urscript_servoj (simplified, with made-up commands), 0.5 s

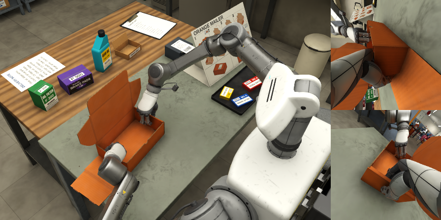R joints 82 48 -110 76 -31 42 89, 625 -122 47, 2 -4 -100, -13 99 -4, 3, tips 17 38 132, 24 57 132, 7 57 132, -11 47 58. L joints 33 48 -60 116 14 -42 -11, 626 126 32, 68 11 -72, -17 99 0, 2, tips 16 -38 134, 24 -55 136, 3 -57 134, -12 -58 131. Torso joints 712. Base. Camera -33 510 1087, 46 -51 -73, -75 -66 -1
right: servoj([1.4272, 0.8453, -1.9232, 1.3307, -0.5366, 0.7400, 1.5568])
right: rq_move(248)
right: set_thumb([0.017, 0.038, 0.132])
right: set_index([0.024, 0.057, 0.132])
right: set_middle([0.007, 0.057, 0.132])
right: set_ring([-0.011, 0.047, 0.058])
left: servoj([0.5727, 0.8409, -1.0517, 2.0318, 0.2521, -0.7379, -0.1909])
left: rq_move(250)
left: set_thumb([0.016, -0.038, 0.134])
left: set_index([0.024, -0.055, 0.136])
left: set_middle([0.003, -0.057, 0.134])
left: set_ring([-0.012, -0.058, 0.131])
set_torso([0.712])
set_base([0.000, 0.000, 0.0000])

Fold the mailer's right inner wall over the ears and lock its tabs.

right: servoj([1.4135, 0.8325, -1.9216, 1.3086, -0.5301, 0.7563, 1.5416])
right: rq_move(255)
right: set_thumb([0.021, 0.075, 0.113])
right: set_index([0.022, 0.044, 0.127])
right: set_middle([0.005, 0.042, 0.124])
right: set_ring([-0.011, 0.047, 0.060])
left: servoj([0.7628, 1.0171, -1.0293, 2.1751, 0.7683, -0.7721, -0.1516])
left: rq_move(171)
left: set_thumb([0.014, -0.024, 0.134])
left: set_index([0.025, -0.076, 0.136])
left: set_middle([0.005, -0.076, 0.135])
left: set_ring([-0.011, -0.073, 0.131])
set_base([0.000, 0.000, -0.0002])
